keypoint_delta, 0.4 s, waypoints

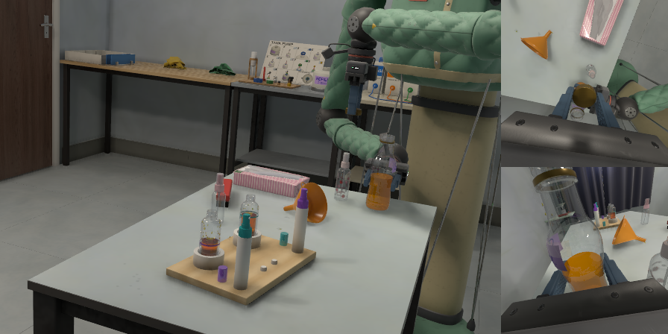R 366 377 1409, -36 13 -92, -93 0 37, 58. L 283 197 1456, -1 100 0, 35 0 94, 40. Base. Camera 449, 2 25 97, 100 -9 0

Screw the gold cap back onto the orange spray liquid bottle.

R501500499497500501505499498 L583519467519500481481501522 B500500500
